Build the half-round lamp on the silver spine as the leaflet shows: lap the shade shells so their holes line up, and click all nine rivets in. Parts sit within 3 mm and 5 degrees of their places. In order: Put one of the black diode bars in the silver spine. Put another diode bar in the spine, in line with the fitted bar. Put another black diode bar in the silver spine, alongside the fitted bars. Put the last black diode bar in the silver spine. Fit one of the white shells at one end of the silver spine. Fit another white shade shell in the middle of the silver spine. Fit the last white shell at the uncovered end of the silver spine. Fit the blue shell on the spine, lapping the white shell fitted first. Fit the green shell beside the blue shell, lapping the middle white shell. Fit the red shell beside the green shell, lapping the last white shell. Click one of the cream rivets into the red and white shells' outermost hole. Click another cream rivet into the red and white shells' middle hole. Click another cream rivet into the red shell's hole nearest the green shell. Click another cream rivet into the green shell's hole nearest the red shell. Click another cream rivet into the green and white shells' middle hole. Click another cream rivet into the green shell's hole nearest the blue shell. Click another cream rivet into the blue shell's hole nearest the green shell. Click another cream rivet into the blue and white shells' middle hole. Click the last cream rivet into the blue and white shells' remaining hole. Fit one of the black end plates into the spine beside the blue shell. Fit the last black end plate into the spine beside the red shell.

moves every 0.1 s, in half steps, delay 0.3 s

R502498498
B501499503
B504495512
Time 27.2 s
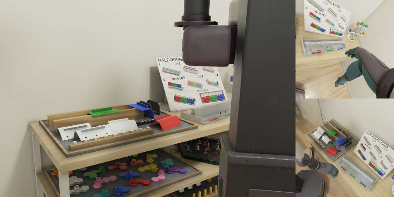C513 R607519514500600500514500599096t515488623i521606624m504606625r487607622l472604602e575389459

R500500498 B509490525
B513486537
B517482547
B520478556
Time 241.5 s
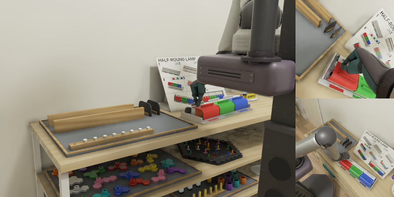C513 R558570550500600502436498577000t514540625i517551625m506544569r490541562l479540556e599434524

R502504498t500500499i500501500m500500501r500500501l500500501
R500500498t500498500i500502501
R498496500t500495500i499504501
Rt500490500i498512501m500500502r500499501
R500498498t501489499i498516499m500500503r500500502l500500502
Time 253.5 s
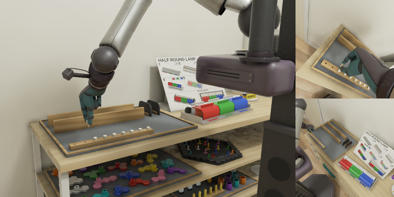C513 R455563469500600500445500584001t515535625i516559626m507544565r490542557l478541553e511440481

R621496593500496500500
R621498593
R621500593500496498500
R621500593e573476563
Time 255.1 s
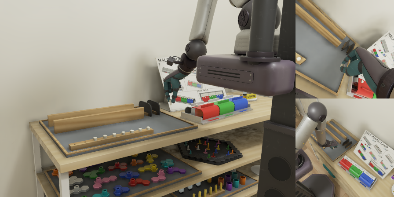C513 R530561529500600500439500579001t516536625i516559626m507544565r490542557l478541553e570424516

R621500592500496500500e649514494
R620504590
R611508583500496500500
R583516561
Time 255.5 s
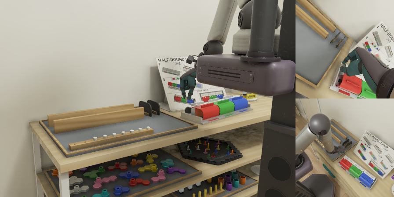C513 R547561543500600500438500578001t516536625i516559626m507544565r490542557l478541553e588424518

R551522536
R525528518
R512528508
R507520505
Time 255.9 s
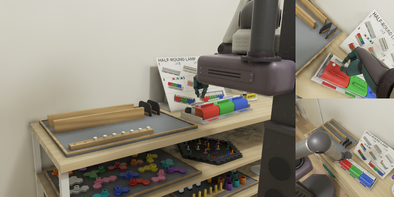C513 R563563555500600499436500577001t516536625i516559626m507544565r490542557l478541553e610429516

hold
R502504498
hold
hold
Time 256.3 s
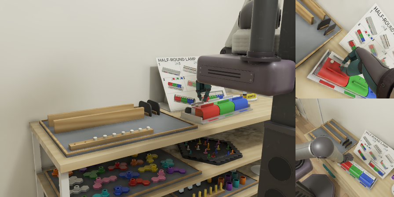C513 R565567557500600500436500577001t516536625i516559626m507544565r490542557l478541553e614434518

hold
hold
hold
R500498498
R498498498
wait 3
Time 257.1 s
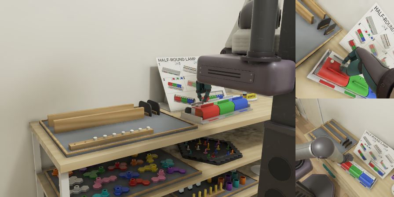C513 R565567557500600500436500577001t516536625i516559626m507544565r490542557l478541553e614434519

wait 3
R502504498500500498500
R502508498499500494500
R502512498
R500514498
R500516498
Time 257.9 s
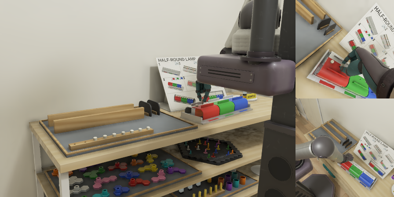C513 R565567557500600500436500577001t516536625i516559626m507544565r490542557l478541553e613434519

R502516498
R500512498
R500506498
hold
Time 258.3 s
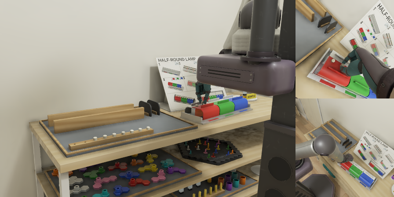C513 R565570557502600499436502577001t516536625i516559626m507544565r490542557l478541553e610436521

hold
hold
Rt500505499i500495499
Rt500499500i500499500
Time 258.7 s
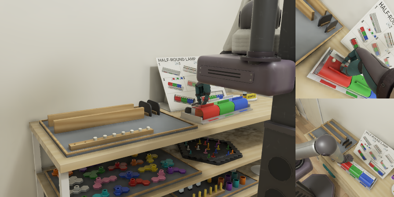C513 R565571557502600499436502577001t516536625i516559626m507544565r490542557l478541553e610436522

Rt500498500i500502500
Rt500496500i500504500
Rt500496500
Rt500496500m500500501r500500501l500500501
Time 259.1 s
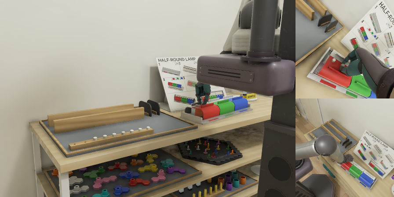C513 R565571557502600499436502577003t516534625i516560626m507544565r490542557l478541553e610436522

Rt500498499i500500499m500498503r500499504l501498502
Rt499500499i499499499m500497504l501498503
Rm500498504r500500503l501498503
Rm500500502r500500503l500500502
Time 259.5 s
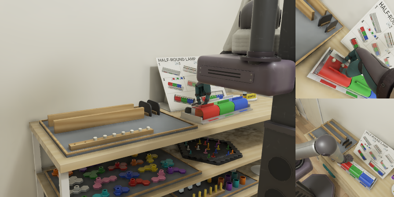C513 R565571557502600499436502577009t516530625i516563626m507544565r490542558l478541553e610436522

Rm500500502l500500502
Rm500500502r500500502l500500502
Rr500500502
Rm499500502l500500502
R500494498500500502500m499501502
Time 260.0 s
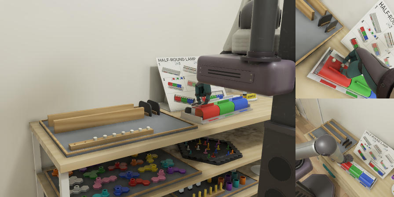C513 R565571557502600499436502577006t515531624i515563625m507541571r490541563l479539558e610436522

R500490498r500499501
R502486498501500504500m500501501
R500484498m500501501r500499501
R502486498503500504500m500501501
Rm500501501
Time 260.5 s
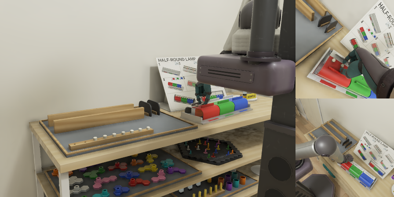C513 R565570557501600499436502577007t515531624i515563625m506542573r490541565l478539559e611436521

R500494498m500501501
hold
hold
hold
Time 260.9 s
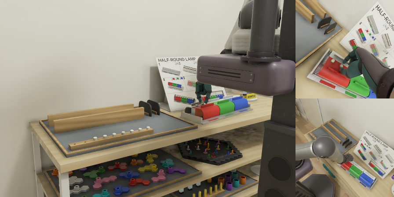C513 R565569557500600500436500577007t515531624i515563625m506543574r490540566l478539559e613435520

Rt500504500i501496500
hold
Rt500504500i500496500
Rt500504500i500496500
Rt500504500i500496500
Rt500504500i501495500
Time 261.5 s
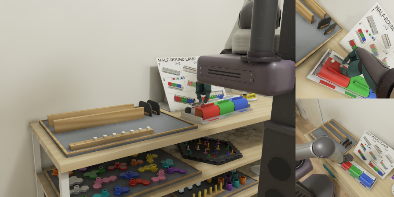C513 R565568557500600500436500577003t515534624i516559625m506544574r490540566l478539559e613435520

Rt500504500i501495500
Rt500504500i501495500
R501504496t500504500i500497500
R501512496t500503499i500496499
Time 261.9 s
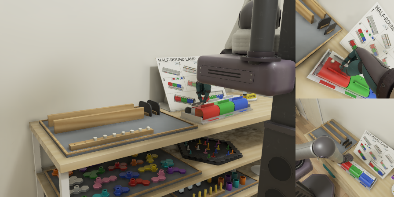C513 R565568557500600500436500577000t515539624i517554626m506544574r490540566l478539559e613435520

R503520493t500508497i501491497m500500498r500500498l501501499
R505522493t500506498i501494498m500500497r500500497l501501497
R505524491t501510497i502490497m500500497
Rt501514495i502486494m500500497r500500497l500500497
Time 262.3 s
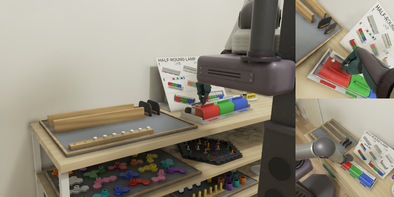C513 R565570557500600501436499577000t515540624i517551626m506544574r490540565l479539559e613436520

Rm500500497r500500497
Rm500500497l500500498
R507520491496500499500m500500497r500500497l501501498
Rm500500497l501501498
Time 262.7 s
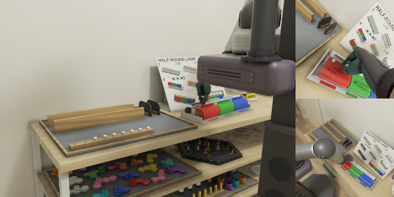C513 R565570557499600502436498577000t515541624i516551625m506544570r490540561l479540556e613437521

Rm500500497r500501497l500501498
Rm500500497l500500498
R505516493t501511496i502488495m500500499r500500499l500500499
R503508495t501503498i501497498m500500503r500499502l500500502
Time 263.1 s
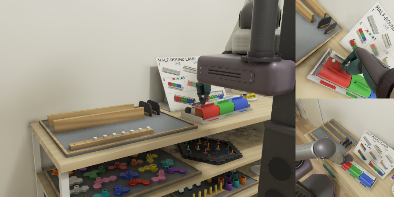C513 R565570557499600501436498577000t515541624i516552626m506544566r490540558l479541553e613437521

R501502496t500493500i499507500m500500506r500499506l500499504
R500498498t500490501i499510500m500499508l501498505
R500496498i499511500m500500505l501498503
Ri498511501m500500503r500500502l500499503
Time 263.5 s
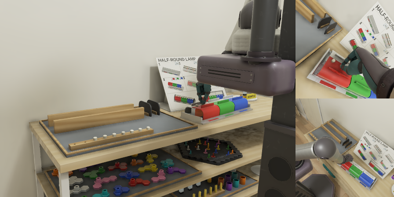C513 R565570557499600501436499577000t515541624i516553625m506544567r491540559l479540553e613437521

R500500500t500498500i499505500m500500502r500500502
R500504498i499500500
R500508498i500498500r499500502l500501501
R500510498r499501501
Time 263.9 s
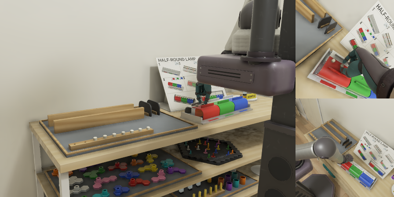C513 R565570557500600500436500577007t515532625i515565625m506543574r491540564l479538558e613436520

R500508498
hold
hold
hold
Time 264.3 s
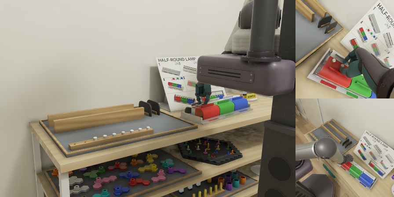C513 R565571557500600500436500577006t515532625i515563625m506543574r490540566l478539559e613438521

R502500498t500505500i500495500
hold
Rt500505500i501495500
Rt500501499i500498499
Rt501505498i501495498m500500498r500500499l501500499
